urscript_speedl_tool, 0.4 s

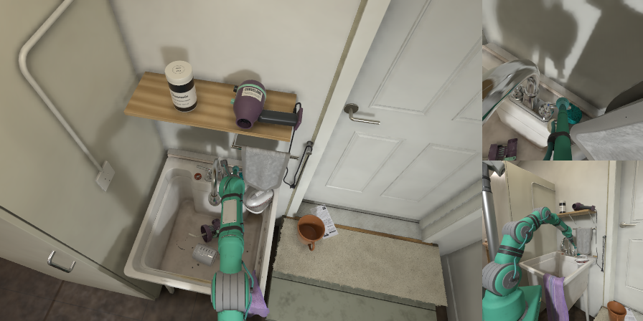R -13 1224 709, 3 72 70, 84 -40 37, 40. Camera 1661, 1 85 53, 100 -1 0

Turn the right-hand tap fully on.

speedl(in_tool([0.004, 0.001, 0.084, -0.01, 0.02, 0.00]), a=5)
rq_move(0)
